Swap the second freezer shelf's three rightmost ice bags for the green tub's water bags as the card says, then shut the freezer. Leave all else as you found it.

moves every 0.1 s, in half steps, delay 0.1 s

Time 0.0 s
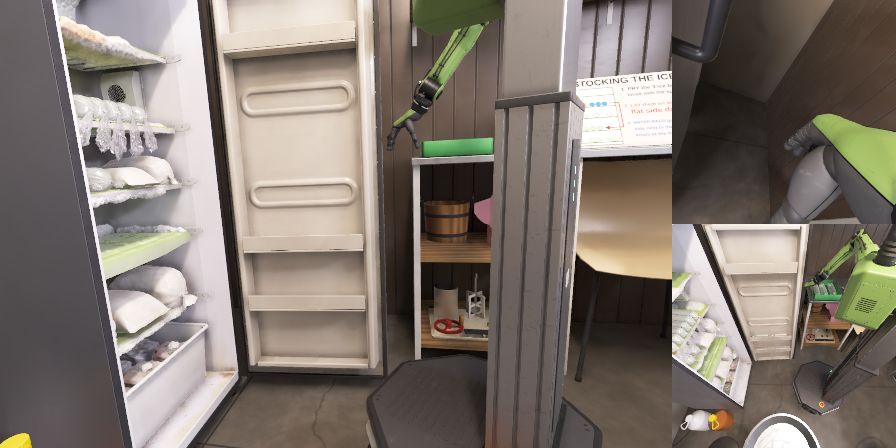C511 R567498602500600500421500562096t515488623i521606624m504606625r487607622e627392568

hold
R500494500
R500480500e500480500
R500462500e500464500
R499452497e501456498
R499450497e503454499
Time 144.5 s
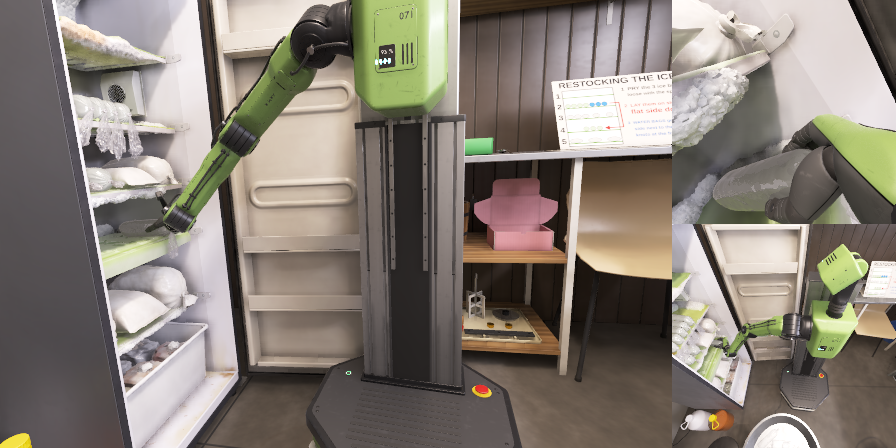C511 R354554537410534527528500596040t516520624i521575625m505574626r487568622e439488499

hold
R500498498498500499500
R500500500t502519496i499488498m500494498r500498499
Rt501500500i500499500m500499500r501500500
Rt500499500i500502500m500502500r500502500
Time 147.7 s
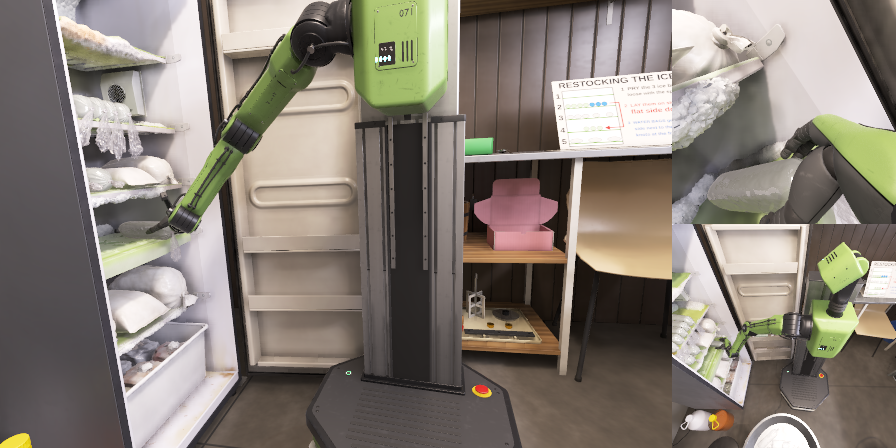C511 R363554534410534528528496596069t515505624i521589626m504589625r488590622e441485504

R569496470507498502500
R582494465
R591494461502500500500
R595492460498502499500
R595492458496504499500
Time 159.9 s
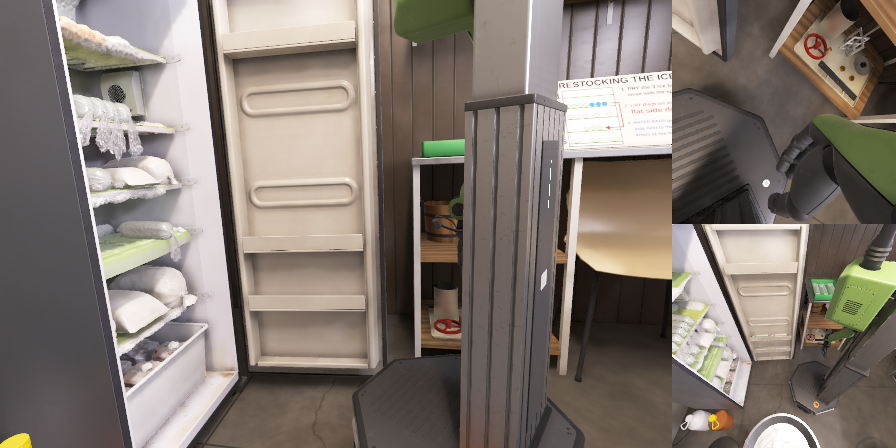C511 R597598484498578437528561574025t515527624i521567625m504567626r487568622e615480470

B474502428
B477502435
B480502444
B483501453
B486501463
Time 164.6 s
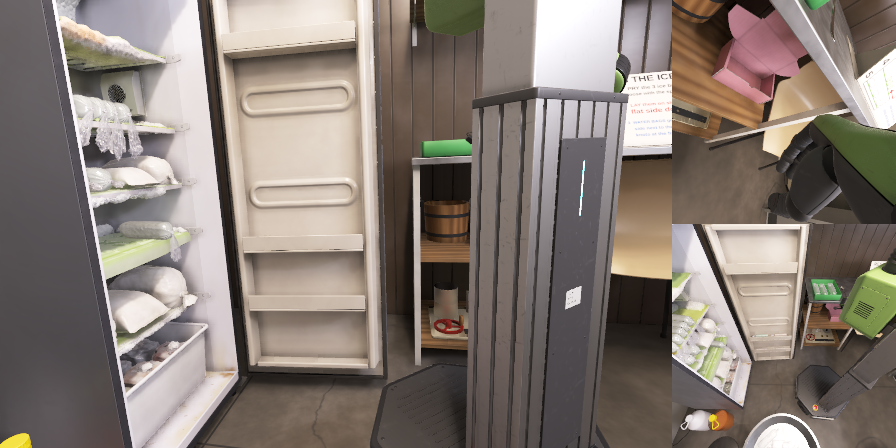C511 R649521538529589464571506570025t515527624i521567625m504567626r487568622e665465481

R533428575519510483500
R533430580520512485500
R533434581520514487500
R533438586522518490500
R534444588524522494500
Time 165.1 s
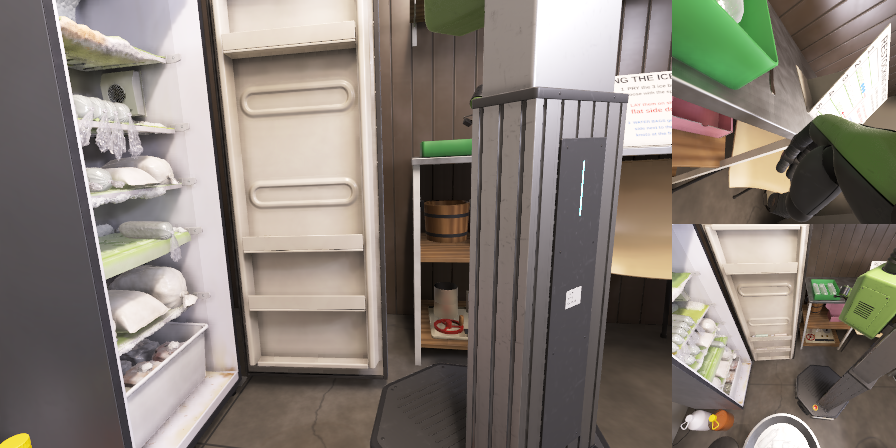C511 R657505557535590475577487562025t515527624i521567625m504567626r487568622e666458497

R533452590528528499500
R532458589530536504500
R530466583529540507500
R527472578528540510500
R522478571527540512500
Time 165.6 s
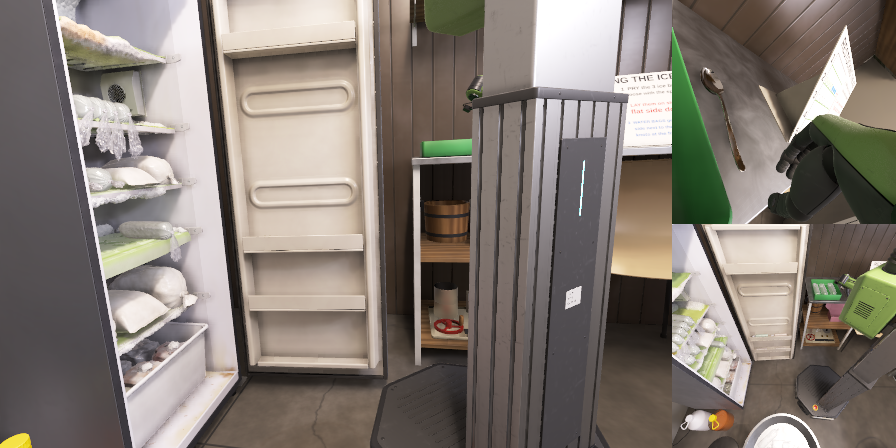C511 R665494583525596489594479528025t515527624i521567625m504567626r487568622e659455513

R521482567528542514500
R518484566527542517500
R517484564525540517500
R515486559524538516500
R513488549522534515500
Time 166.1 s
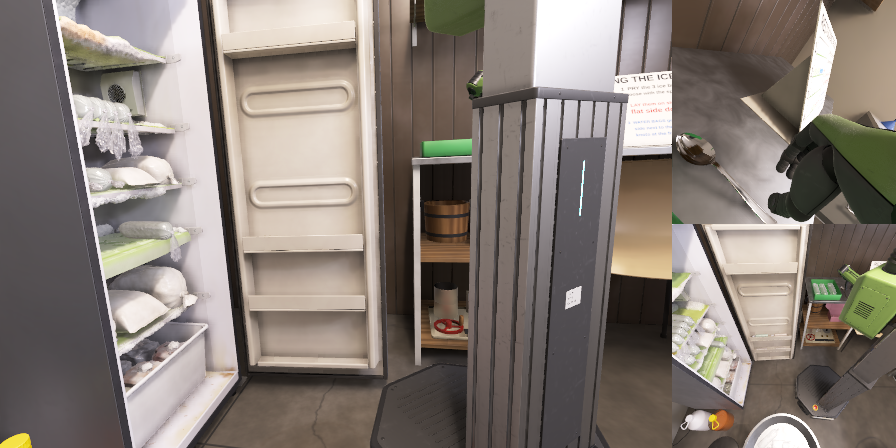C511 R669490601509599504599491488025t515527624i521567625m504567626r487568622e648450528

R507494530513520510500
R500498511506508504500
hold
hold
hold
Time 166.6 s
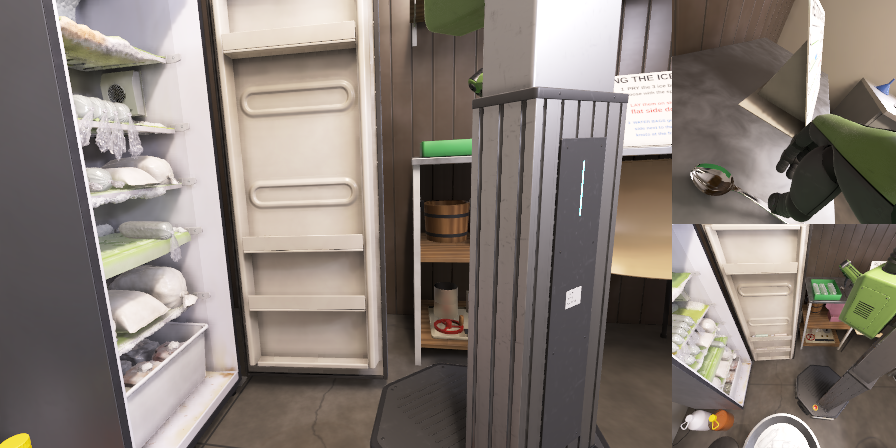C511 R669489605505599510597497478025t515527624i521567625m504567626r487568622e645448531

hold
R502522510503492501500
R505546522505486502500
R504560524508484503500
R502556525508484503500
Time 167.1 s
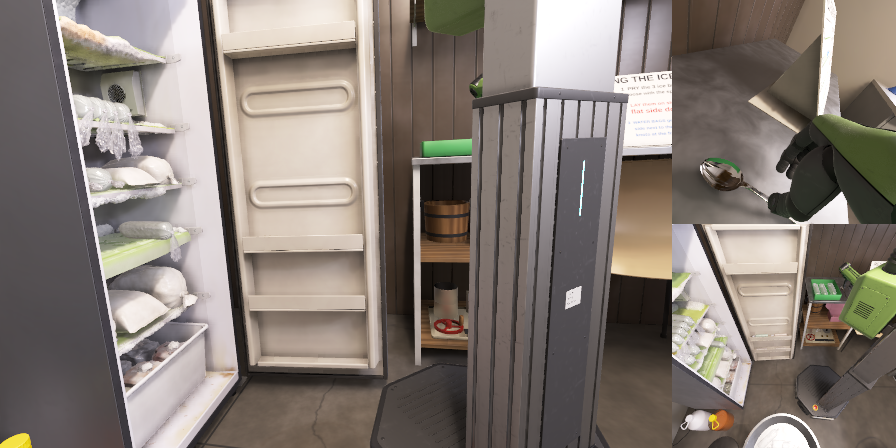C511 R670497608503599513599499485025t515527624i521567625m504567626r487568622e644449531

R503544516505488502500
R501532508503492501500
R499526503503494501500
R498524501
R499516498502498499500
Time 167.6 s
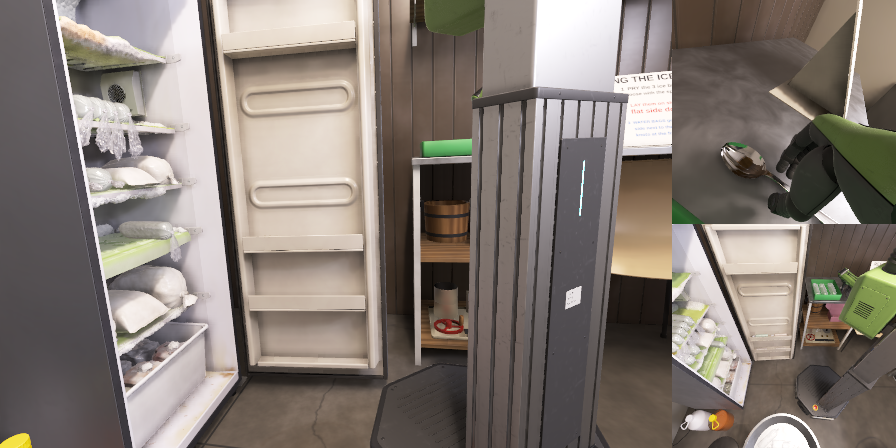C511 R670506611500599516600501493025t515527624i521567625m504567625r487568622e643451530

hold
Rm499501500
Rr500499500
R500506500t500505500i500496500m499497501r500495500
Ri500495500
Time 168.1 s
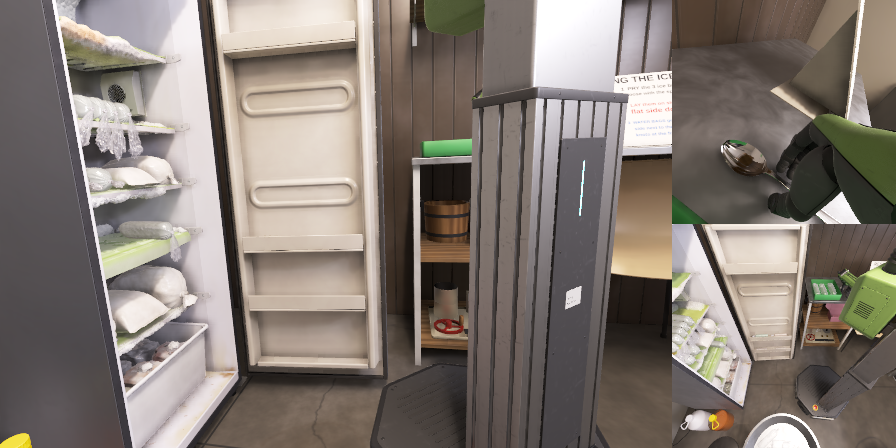C511 R670506610501599517600500494024t515527624i521566625m504566625r487567622e643452529

Rt500505500i500495500m500496501r500495500
Rt500505500i500495500m500496500r500494500
Rt500504500i500495500m500495500r500494500
Rt500504500i500495500m500496500r500494500
Rt500505500i500494500m500496501r500494500
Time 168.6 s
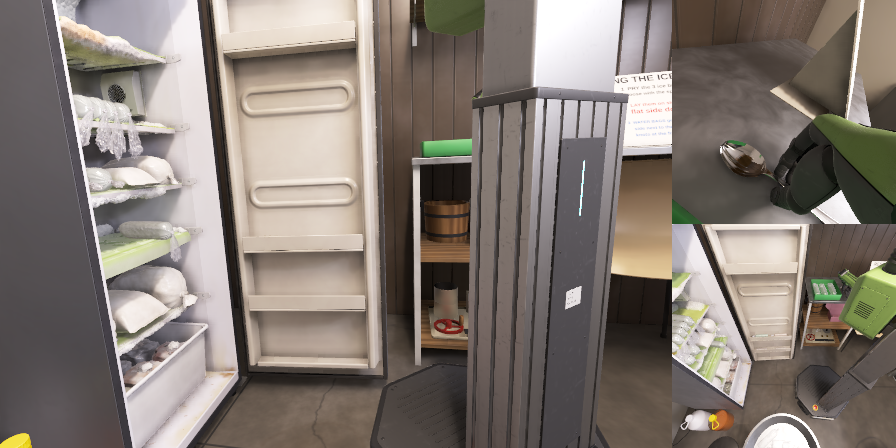C511 R670506610501599517600500493009t515535624i521558626m504560625r487558622e643452529

Ri500494500m500496501r500495500
Rt500505500i500494500m500496501r500495500
Rm500496501r500496500
Rt500500499i500499499m500496500
Rt500503499i500498499m500498500r500499500
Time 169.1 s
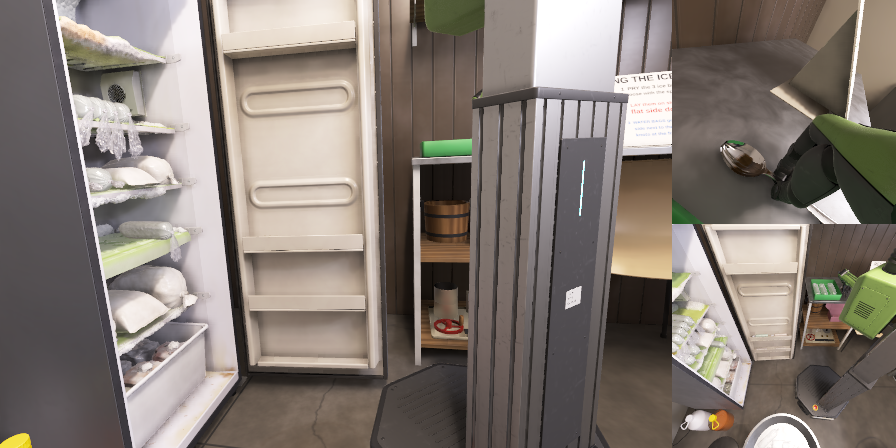C511 R670506610501599517600500493001t515537625i521553626m504553625r487552622e643452530

Rt500509497i500494498m500501500r500498499
Rt501512497i500493498
hold
Ri499493498
Rt500508497
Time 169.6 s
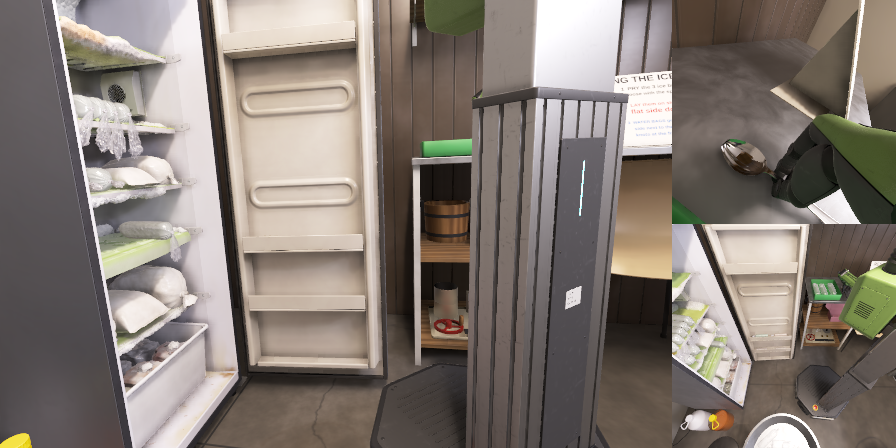C511 R670506610501599516600500494000t515542624i521552626m504553624r487551621e643452530

Rm500500501
Rt501506498
hold
Rm500501500
hold
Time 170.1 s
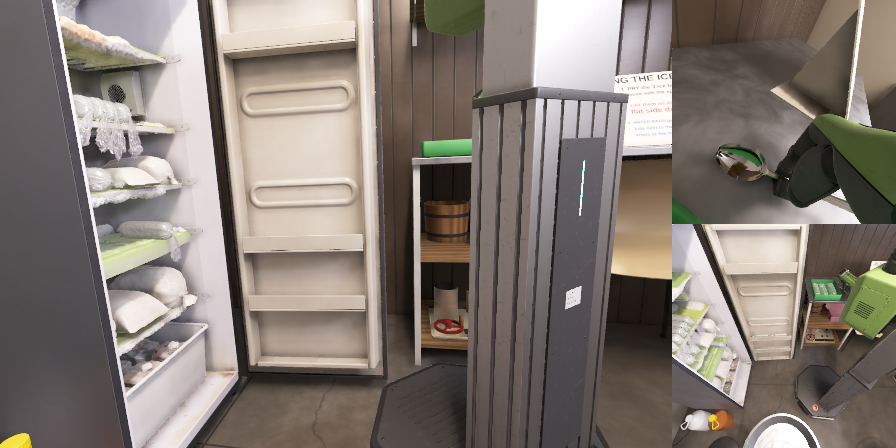C511 R670506610501599517600500493000t515541624i521551626m504552624r487550621e643452530

hold
R498490501t502514495i499490496m500499500r501499500
R498476501499502498500t503524490i499485493m500496499r501498499
R500466500t504529486i498481491m500493497r501497499
R500464500499500498500t504525488i498484492m500495497
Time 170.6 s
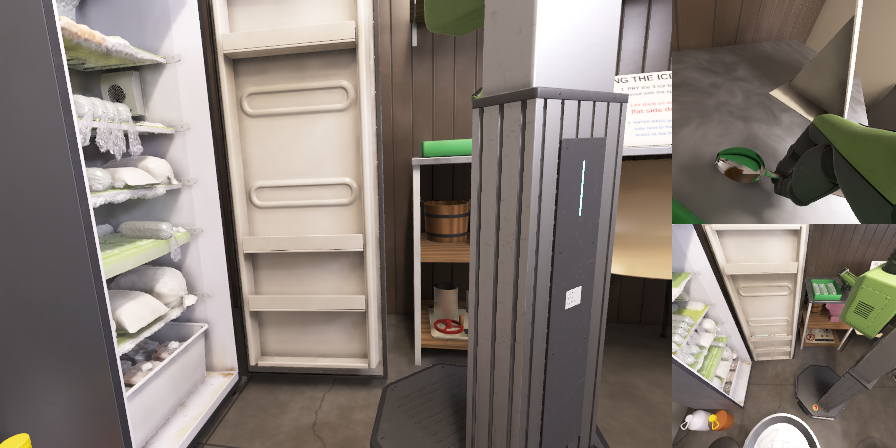C511 R670503611502599516600499493000t514546623i523549625m504552624r488549620e644451530

R498464501499500498500t503514494i497489496m501497499r500499500
R498466501t503510496i497491496m501498499r500501501
R499478498497500499500t503508497i497491497
Rt503510496m500497499
R501500497500500500500
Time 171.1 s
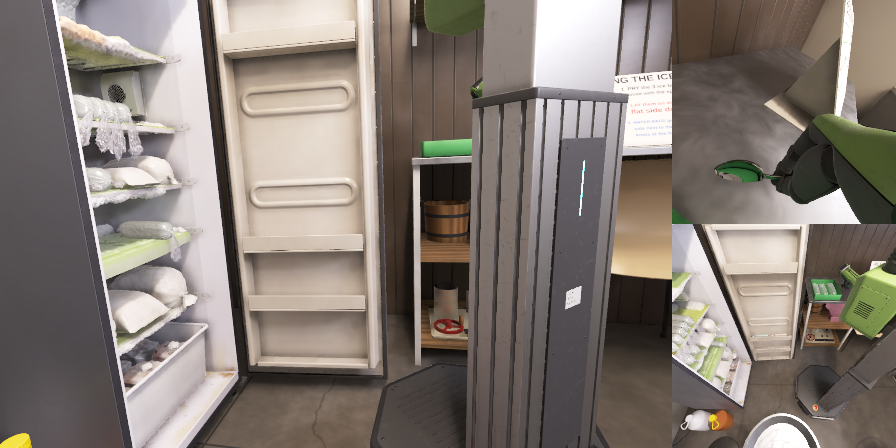C511 R670496610503599515600498493000t513546623i521550625m504553624r488549621e645449530

R500500500r500499500
Rt503510496m501494495r500499498
Rm501489493r502489493
Ri499491496m501489493r502489493
Rm500489493r501489493
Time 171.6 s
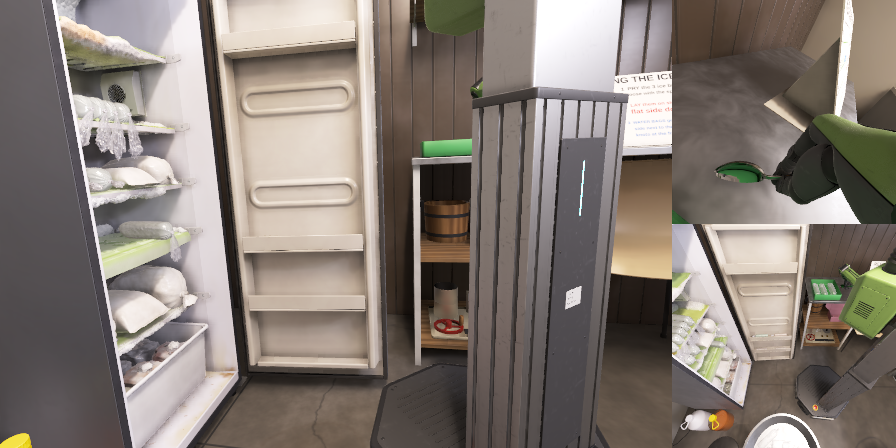C511 R670496611503599515600498493000t514545623i521549625m505550623r490539615e645449530

Rm500489493r499490492
Rr500490492
Rm502489493r501491491
Rr502493492
Rr502496494
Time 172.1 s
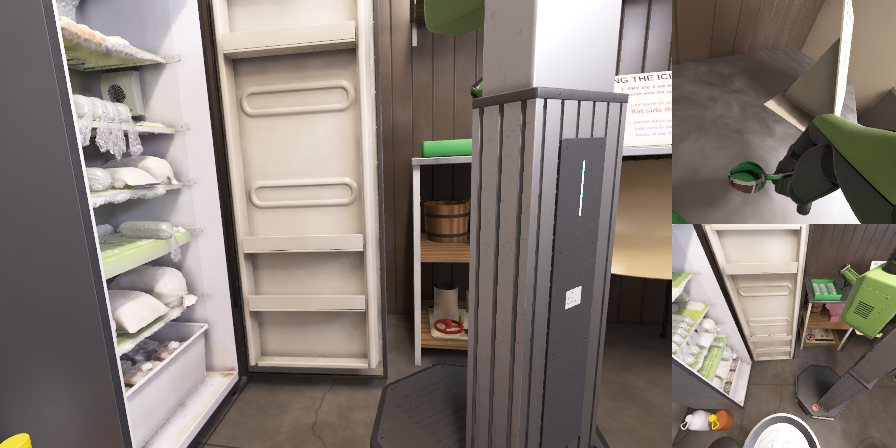C511 R670496611503599515600498493000t514545623i521550625m505549622r491526603e645449530

Rr501497495
Rr500498496
Rr500499496
Rr500499496
R500500500502502499500r500500496
R500498504511506500500r500500496
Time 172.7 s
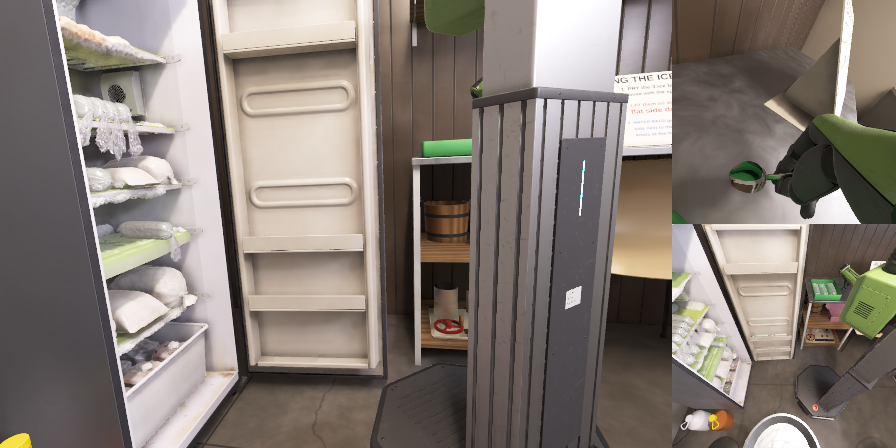C511 R670496611503599516600498492000t514545623i521550625m505549622r492523594e645450530

R500494509522512499500r500500496
R499492513530516500500r500500496
R499492513535518500500r500500496
R499490512536518502500r500500496
R496490511536518502500r500500496
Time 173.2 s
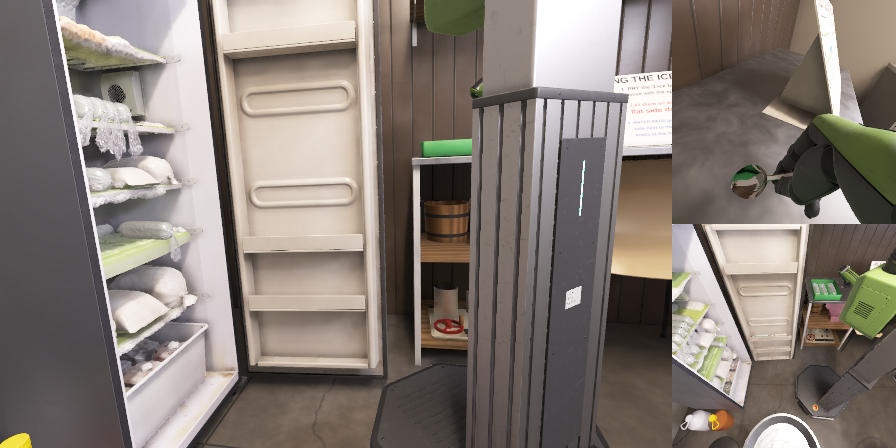C511 R670494615507590542597503477000t514544623i521550625m505548622r492523588e648452527

R493490509535518504500r500500496
R491490508535516506500r500500496
R491488508535516506500r500500496
R489490505536516508500m500489492r500501496
R488490503535516511500r500501496
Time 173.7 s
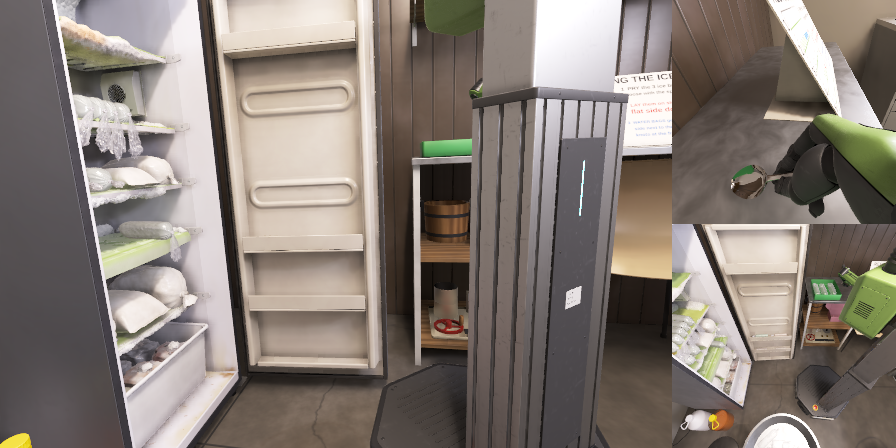C511 R668491618510575565593516467000t514544623i521550625m505548621r492523582e651454522

R486488504533514512500r500501496
R486488504531512511500r500501496
R489492500526510510500r500501496
R493496499516506506500r500501496
Rr500501496
